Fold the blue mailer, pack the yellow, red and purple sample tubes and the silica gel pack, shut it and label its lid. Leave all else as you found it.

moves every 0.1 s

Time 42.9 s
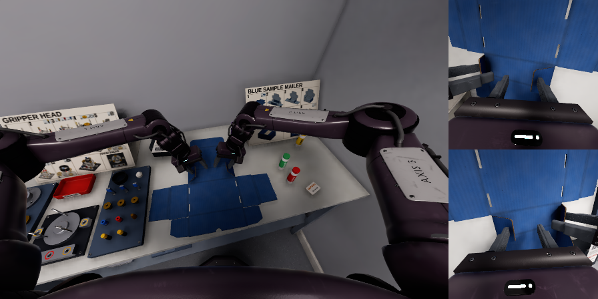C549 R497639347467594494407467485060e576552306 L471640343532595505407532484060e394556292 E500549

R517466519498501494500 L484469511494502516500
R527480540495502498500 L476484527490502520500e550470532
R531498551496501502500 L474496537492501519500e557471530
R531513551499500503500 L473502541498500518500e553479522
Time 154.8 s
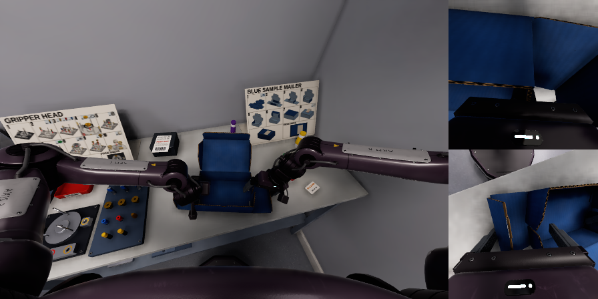C549 R533650320463593502407463503110e615554280 L472655333503583556400500505002e398567295 E500549

R493476500500500512500
R491477500501500514500
R490478500501500517500
R489481500501500521500
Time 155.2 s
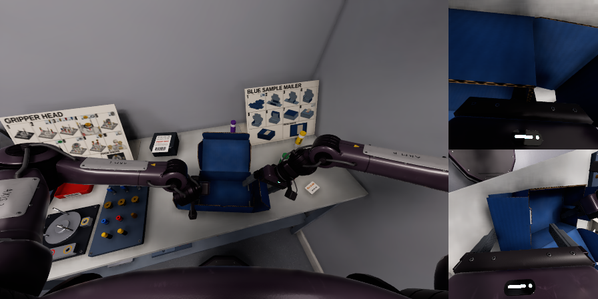C549 R530640320444583502417444503110e620554271 L472655333503583556400501505002e398567295 E500549

R488488499501500522500
R488494500501500520500
R492499500500500513500
R497501500500500505460
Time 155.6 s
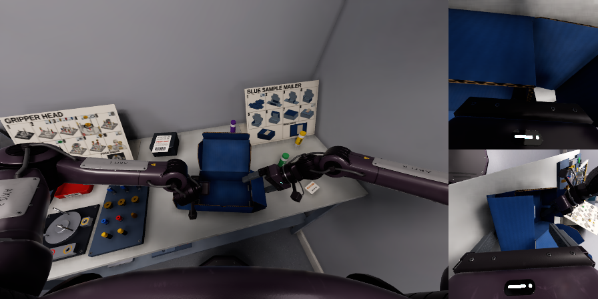C549 R526636321424565503435424503110e623558265 L472655333503583556400500505002e398567295 E500549

R498501499500500501460
R498500499500500500460
R498500499500500500460
R499500500500500500460
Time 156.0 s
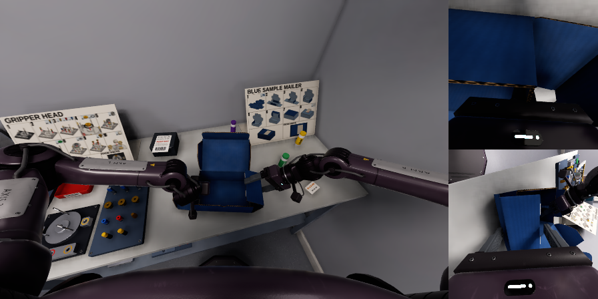C549 R526637320424564503436423502079e623558265 L472655333504583556400502505002e398567295 E500549

R499499500500500500466
hold
hold
R499500499500500499500
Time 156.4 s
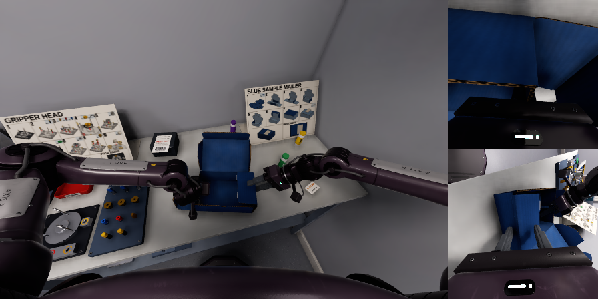C549 R526637321424564503436423502045e623558265 L472655333503583556400501505002e398567295 E500549

R497503499500500490500e495494512
R496505499499500480500
R495505500499500476500
R495506500499500475500
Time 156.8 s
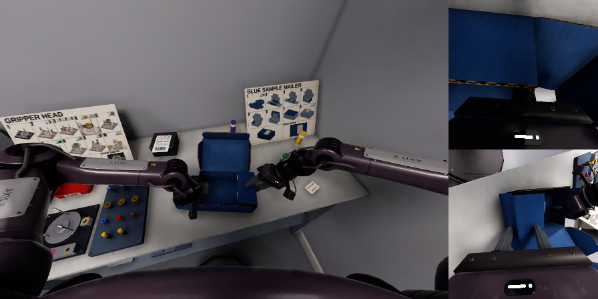C549 R525639321441581502419441503045e619555273 L472655333503583556400500505002e398567295 E500549

R496510500499500475500e470486542
R497514500499500475500
R498518500499500475500
R497521499499500475497
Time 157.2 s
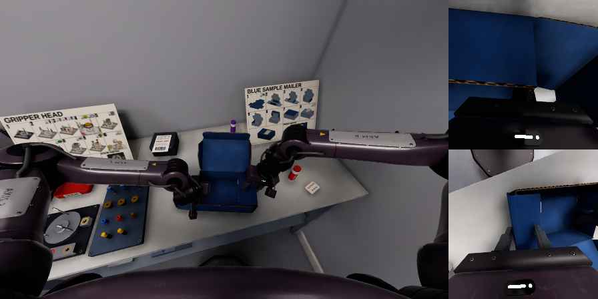C549 R524644321474597501403474504046e604549292 L472655333503583556400500505002e398567295 E500549

R499527499499500478509
R501529499499500482490
R503518499500500490500
R507506498500500497460e496500502
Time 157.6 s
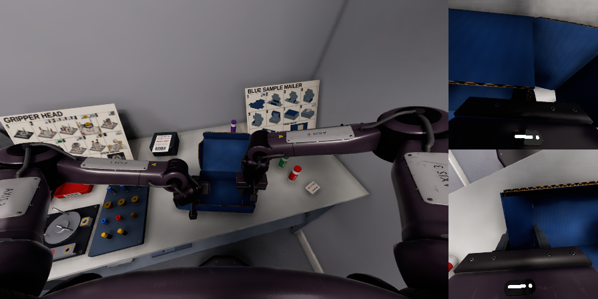C549 R524654320500600500400500504043e588551302 L473654332503583556400500505002e399567295 E500549

R510500499500500500460e506496497
R510499499500500500460
R508499499500500499471
R503497499
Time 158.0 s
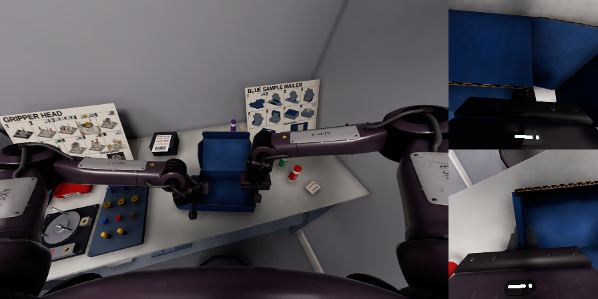C549 R527654320500600500400500504010e589550301 L473654332505583556400502506002e397566295 E500549

hold
R499496499
hold
hold
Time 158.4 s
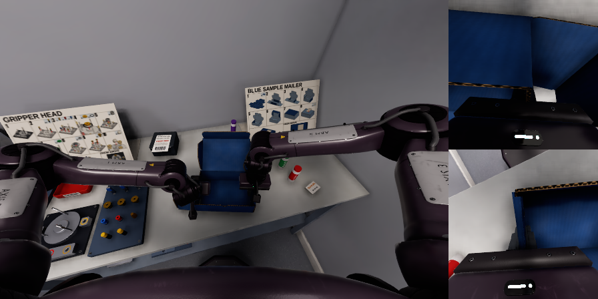C549 R528654320502600500400502504009e589550302 L473654332505583556400502506003e398566294 E500549

hold
hold
hold
hold
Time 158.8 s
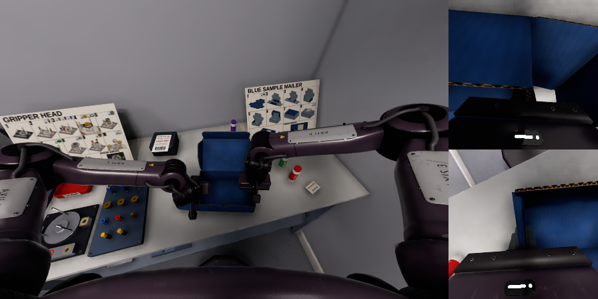C549 R527654320502600500400502504008e588550302 L473654332505583556400502506003e398566294 E500549

R499498500501500503514
R498498501501500503510
R498499501500499503500
R498499502502499503500
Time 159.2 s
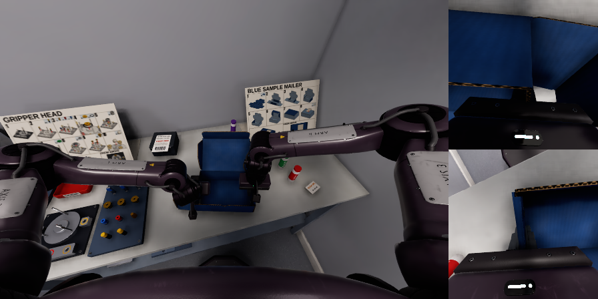C549 R527654321502600500400502503008e588550302 L473654332505583556400502506003e398566295 E500549

R498498504510500503500
R500497506517500501500
R501496506520500500500e510507496
R501496507521500499500e508514495
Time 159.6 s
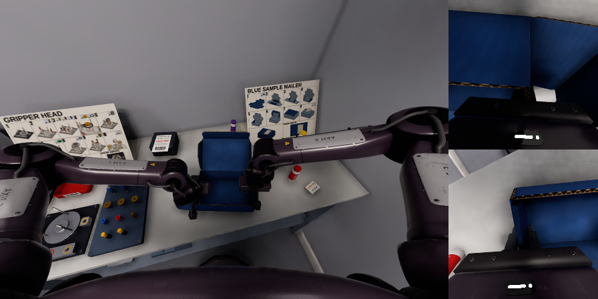C549 R527653323500598521400500503019e592551300 L473654333504583556400501506002e398567295 E500549

R501497507521500499500e509524494
R501498507520500499500e510528494
R501502504513500500500e508523493
R501507501e505516494
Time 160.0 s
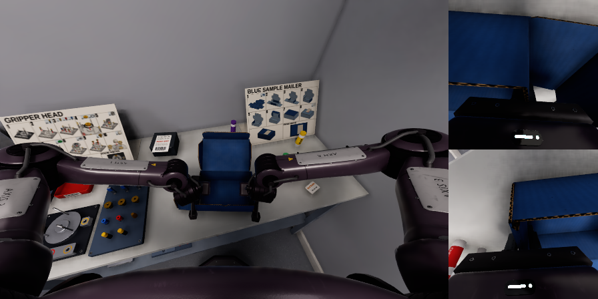C549 R527653326501588547400499503019e596562298 L473655333503583556400500506002e398567295 E500549

R501510500e502512496
R501512499500500499481e501511498
R501512500e500510498
R501511500 L498505500501500501520
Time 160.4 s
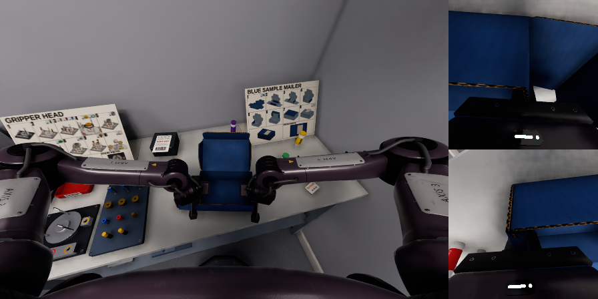C549 R527655326501589546400499503018e597565297 L473655333503583556400500506002e399567296 E500549

R501510500 L498504500
R501511500 L498503500
L499501500
L499498498500500500500
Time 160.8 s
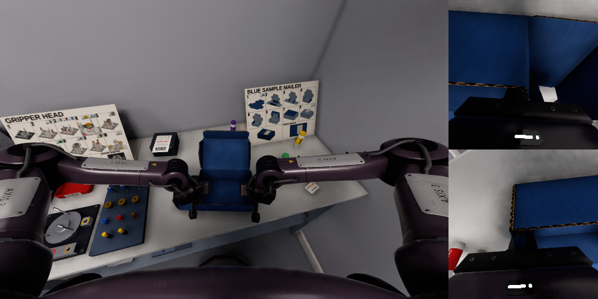C549 R527655326501589546400500503009e597566297 L472655333503583556400500505022e399567296 E500549

L500487492492499500500
L499475487483498500540e505486506
R499510500 L498469487479499500540
R499508500 L497467488478499499540e499475503
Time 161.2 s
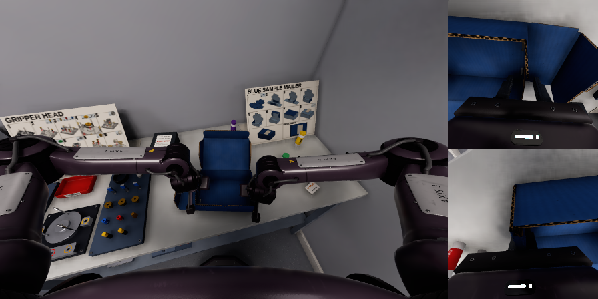C549 R527654326501589546400500503009e597566297 L472646328503593538400501504051e399562297 E500549

L495466490477500497540e496466500
L493465491478501494540e490465493
L489467493483501488531e476480479
L483472495487501484500e466493468
